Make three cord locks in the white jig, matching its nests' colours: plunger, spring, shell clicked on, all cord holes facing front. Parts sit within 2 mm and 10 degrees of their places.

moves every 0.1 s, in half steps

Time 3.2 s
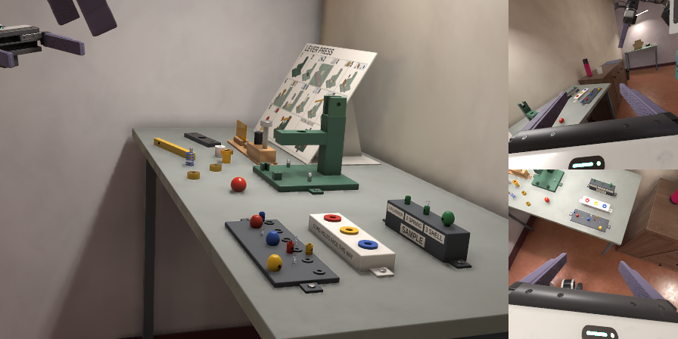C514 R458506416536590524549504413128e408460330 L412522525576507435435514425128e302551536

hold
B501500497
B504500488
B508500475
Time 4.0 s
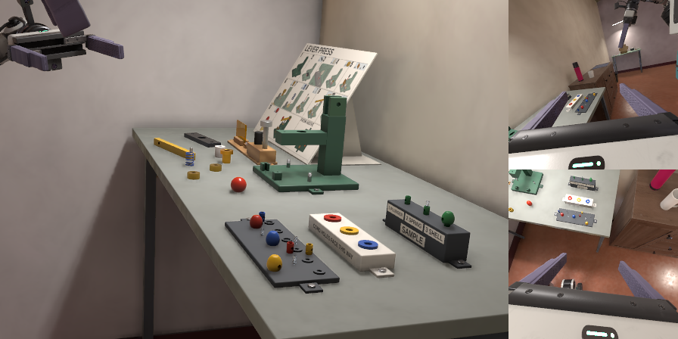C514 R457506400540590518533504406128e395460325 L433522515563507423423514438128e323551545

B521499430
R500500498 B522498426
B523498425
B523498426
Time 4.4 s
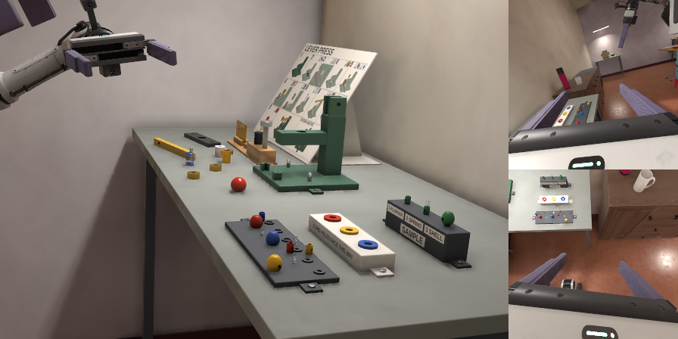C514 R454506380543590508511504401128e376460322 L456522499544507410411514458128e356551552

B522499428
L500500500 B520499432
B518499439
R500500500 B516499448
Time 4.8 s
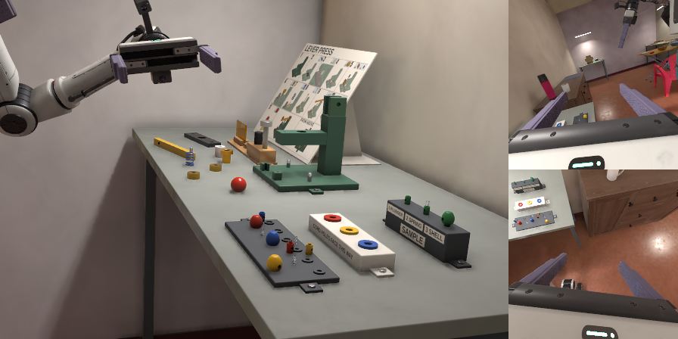C514 R447506365544590500491504401128e358460323 L473522480525507403404514476128e387551553

B513499458
R500500502 B509500468
L498500502 B505500480
R500500502
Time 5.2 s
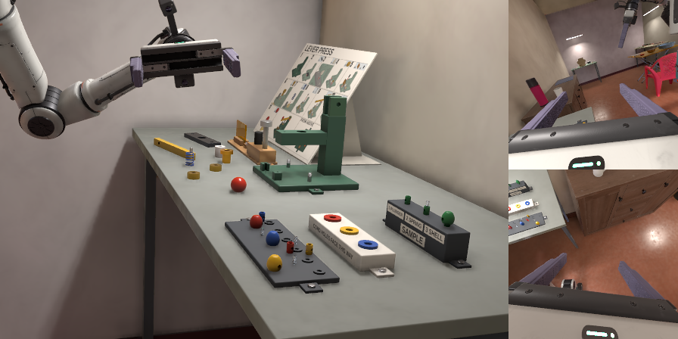C514 R443506358543590496482504402128e350460325 L478522471517507402402514485128e401551550

L498500502
hold
hold
hold
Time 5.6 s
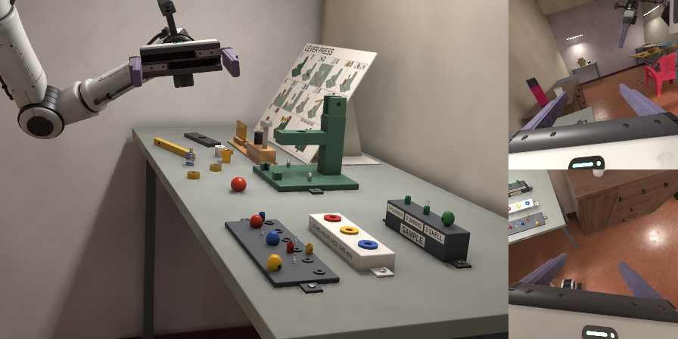C514 R443506359543590496482504402128e350460325 L478522472517507402402514484128e401551551

L507508505504502501460
L517518511511502502460
L530532518519504504460
L540546524526506507460
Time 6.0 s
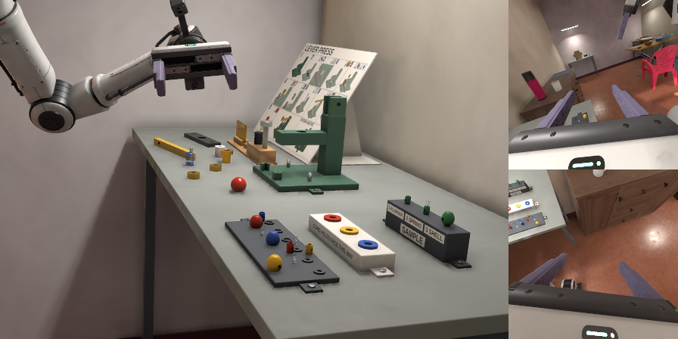C514 R443506359543590496482504402128e350460325 L483527475514518403402513488088e406549553

L547554529530506508460
L547558531532508508460
L549562531534508507460
L549566529534506507472
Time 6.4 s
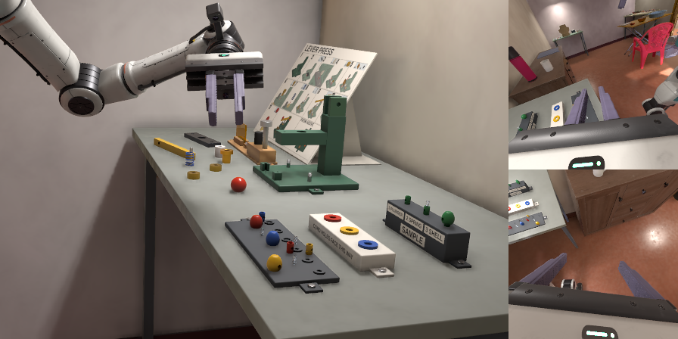C514 R443506359543590496482504402128e350460325 L494540482506542409400509497020e419540556

L546570527532506508500
L546572527532506508500
L546578523532506506500
L543582520530506506500
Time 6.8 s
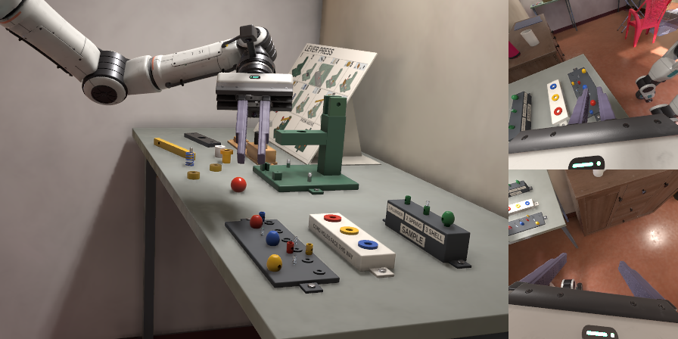C514 R443506359543590496482504402128e350460325 L503557487498562421400503504020e431533553

L531578514524504505500
L522566508517502503500
L511548502
L504530497
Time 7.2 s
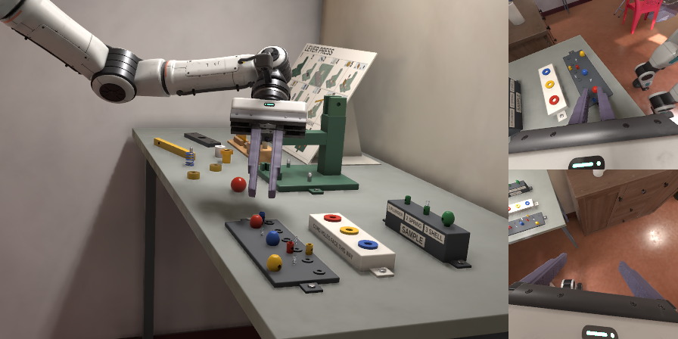C514 R443506359543590496482504402128e350460325 L507570489495569428400500506020e437532548

L502514498502500500500
hold
hold
hold
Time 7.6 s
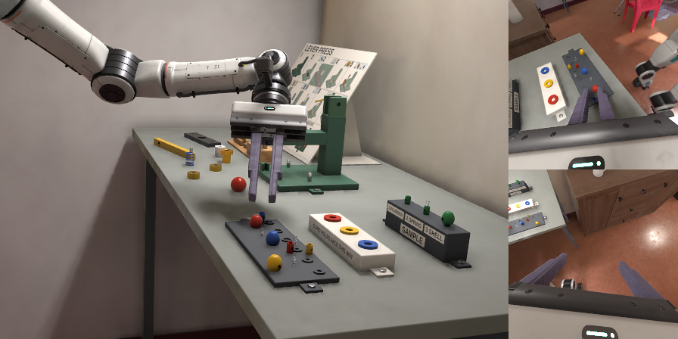C514 R443506359543590496482504402128e350460325 L508571488495570428400500506020e437532548

L500508498e496508493
L501518496
L501522496
L501520496
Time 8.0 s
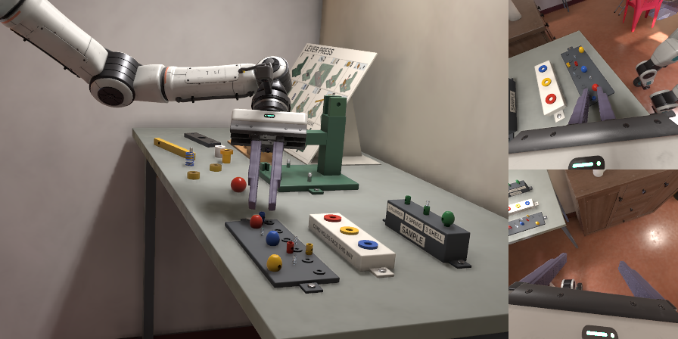C514 R443506359543590496482504402128e350460325 L508575488495570428400500506020e437533546

L500516498
L500510500
hold
L500502500
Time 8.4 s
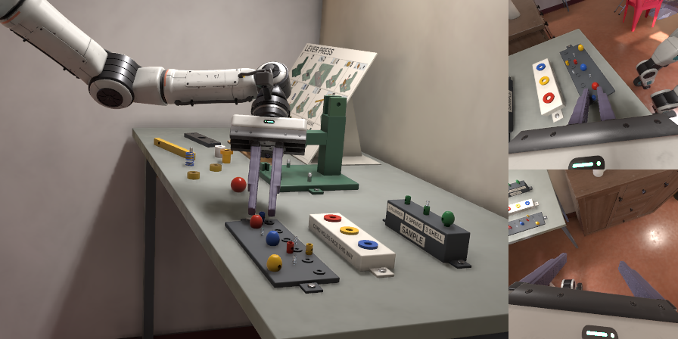C514 R443506359543590496482504402128e350460325 L508577487495570428400500506020e437534546

L500500500500498500488
hold
L500500500500500500500
hold
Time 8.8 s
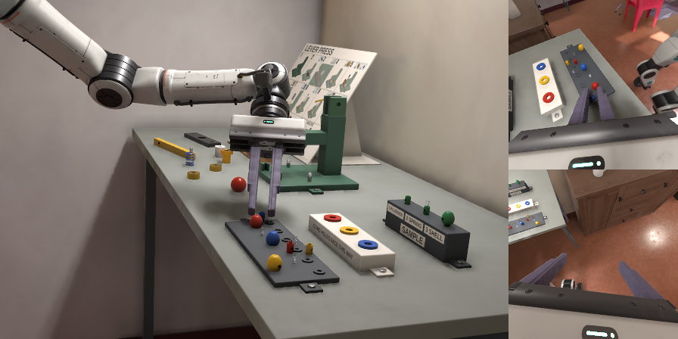C514 R443506359543590496482504402128e350460325 L508577487496570428400500506012e436534546

hold
hold
hold
L500500500500500500497
L500500500500500500505
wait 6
L505488497500496500500
L511476492500492500500
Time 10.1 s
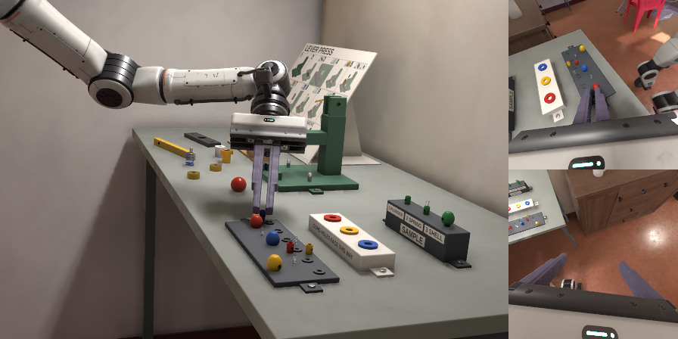C514 R443506359543590496482504402128e350460325 L508575487497570428400500504009e436534546

L521470483500482500500
L532470475500472500500
L539474470500466500500
L540478465498464498500
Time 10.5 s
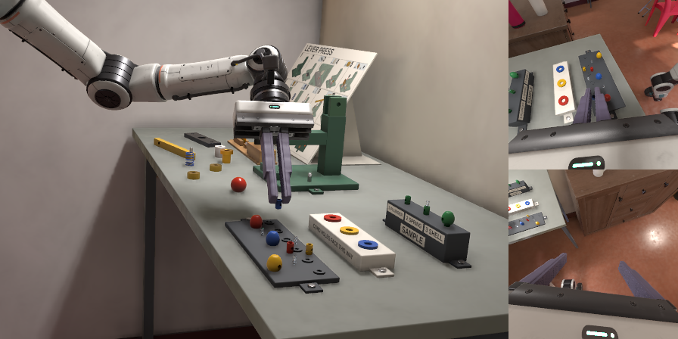C514 R443506359543590496482504402128e350460325 L516569481513570430402500482009e436535546

L540484465498464498500
L540486467500464500500
L538490468500464500500
L538490468500464500500
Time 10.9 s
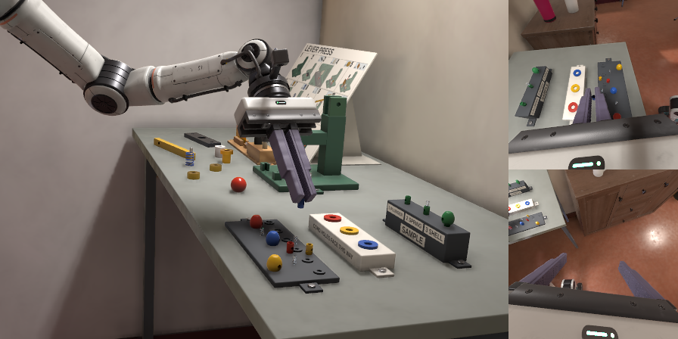C514 R443506359543590496482504402128e350460325 L524566474531570435410500456009e435537544

L539494470500464500500e504514471
L541494469500464500500
L541496469500464500500
L541498469500464498500
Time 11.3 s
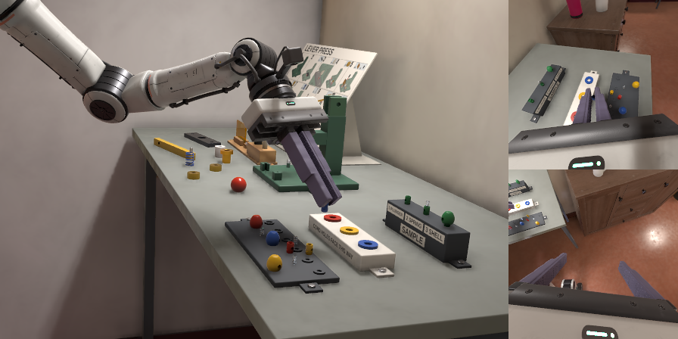C514 R443506359543590496482504402128e350460325 L533565467547570446425500433009e437539537

L538500468500464498500
L538500468500464500500
L539504470500464500500
L537508472500466500500
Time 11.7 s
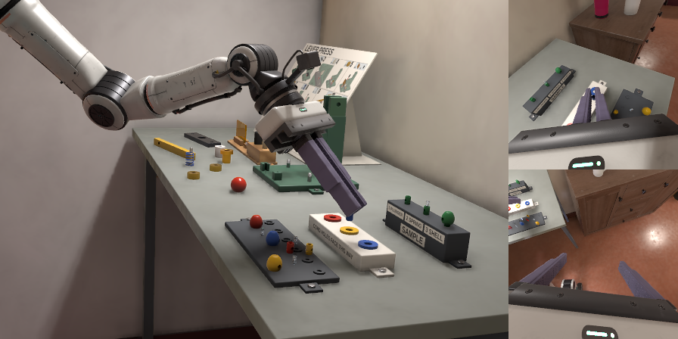C514 R443506359543590496482504402128e350460325 L542566460560570461446500416009e440540526

L532512475500470500500
L526516478500476498500
L518518486500484498500e508496480
L509518494500490500500e508494498
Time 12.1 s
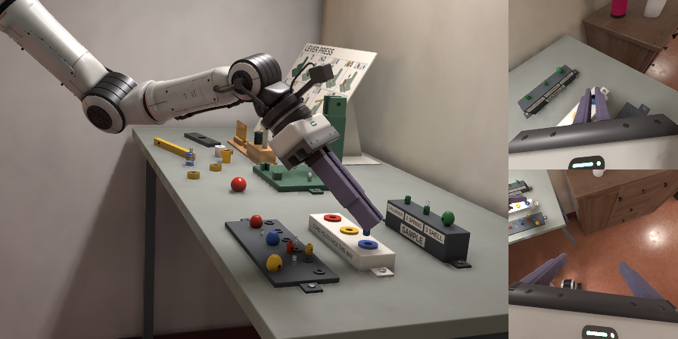C514 R443506359543590496482504402128e350460325 L547569456566569471460500408009e442540517

L504510499
L500504500
hold
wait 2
L500504500
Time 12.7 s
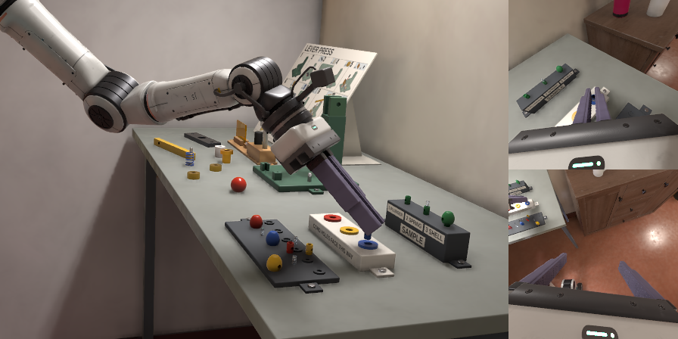C514 R443506359543590496482504402128e350460325 L547570456566569472461500408009e443540517

L500508500e504494509
L500510500e507490513
L502510502e504492511
L500510500
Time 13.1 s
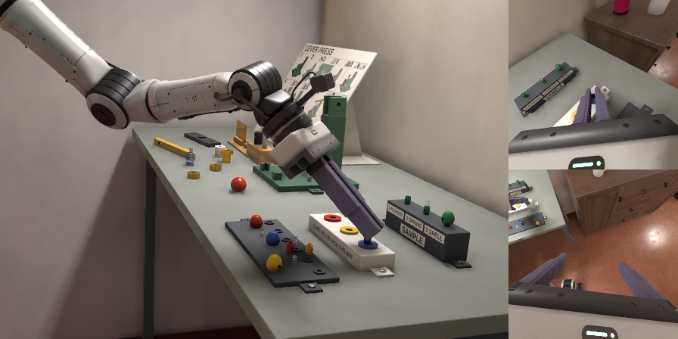C514 R443506359543590496482504402128e350460325 L547572456566569472461500408009e443538519

L498508500
L498508498500500502500
L498506498
hold
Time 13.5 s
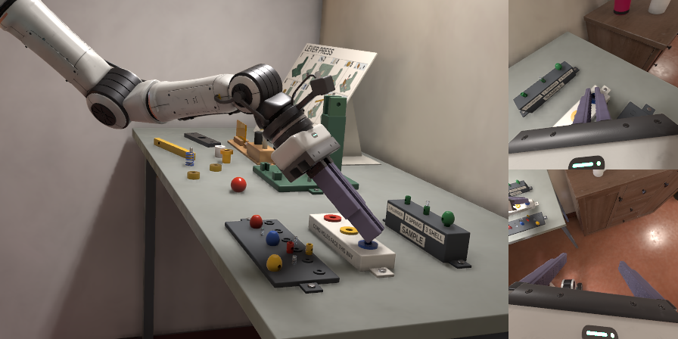C514 R443506359543590496482504402128e350460325 L547573456566569472461500408009e443538519

hold
L498504498500500502510
L498504498500500502508
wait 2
L498492500
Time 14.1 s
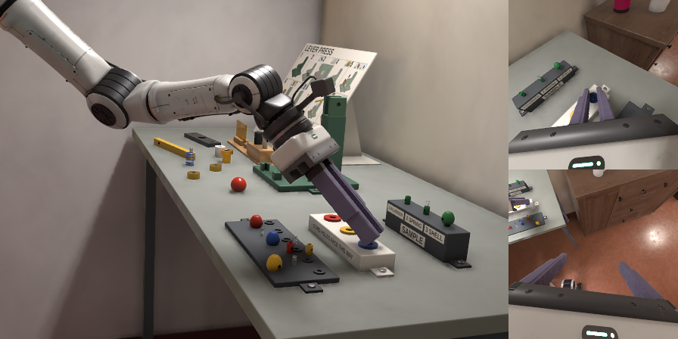C514 R443506359543590496482504402128e350460325 L547574456566570472461500408017e444538519

L494480501500502500500
L480468500500506498500
L458460494497512495500
L442468486494518493500
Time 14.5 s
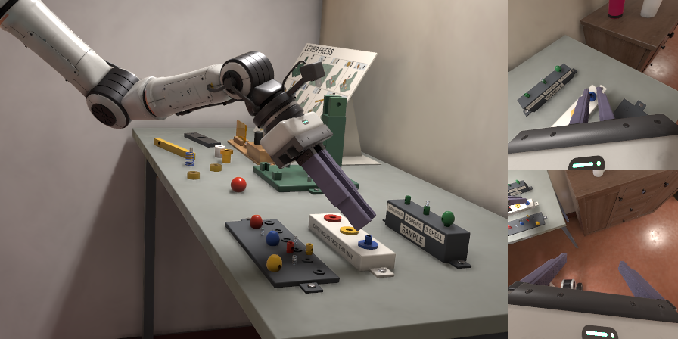C514 R443506359543590496482504402128e350460325 L542567455566568468457500410017e442539524

L434484479494522491500
L431502473494524489500
L431516471494526489500
L439524472494524491500
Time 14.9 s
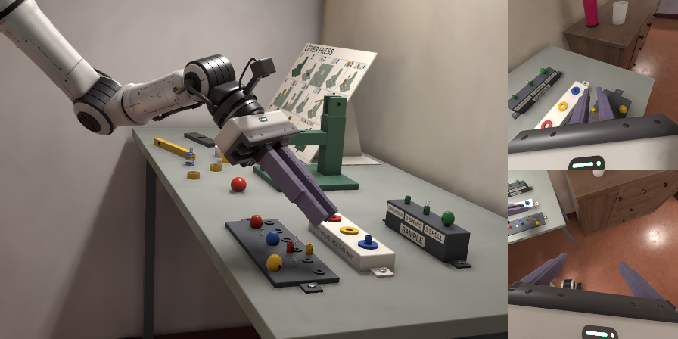C514 R443506359543590496482504402128e350460325 L527567450564562454441500419017e433544533

L452530477494520493500
L466530483495514495500
L481524490498508498500
L495514495
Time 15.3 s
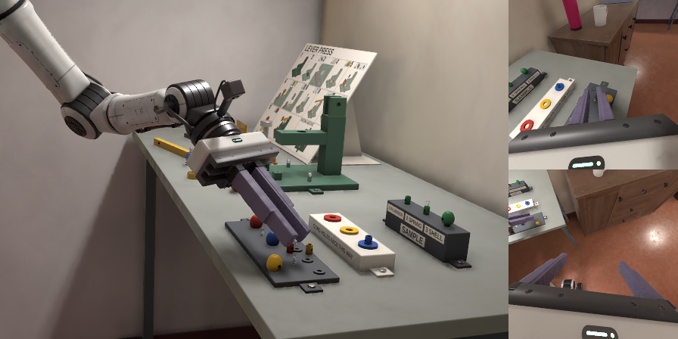C514 R443506359543590496482504402128e350460325 L519573446561557445433500426017e427547536

hold
L500502500
hold
hold
L502506500
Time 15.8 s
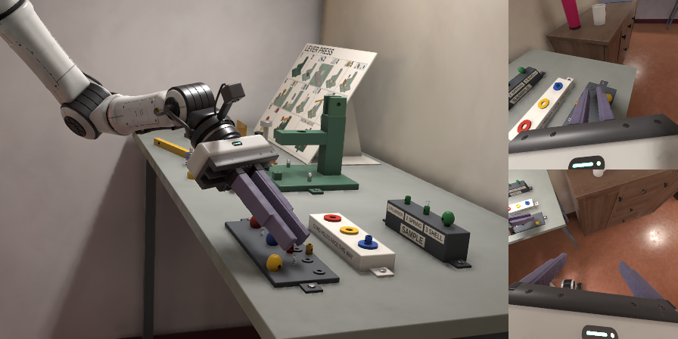C514 R443506359543590496482504402128e350460325 L519573446560558445433500426017e427547536

L504512499
L502516500
L502516500
L502512500
